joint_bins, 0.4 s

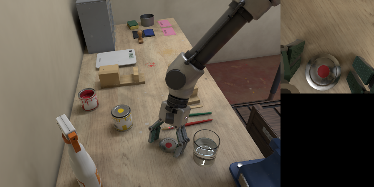R joints 89 28 110 38 28 -76, 290 -641 20, 30 -30 -91, -71 -71 0, 88. Camera 746 -721 608, -78 3 -62, 10 99 -9

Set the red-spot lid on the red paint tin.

128 128 128 128 128 128 193
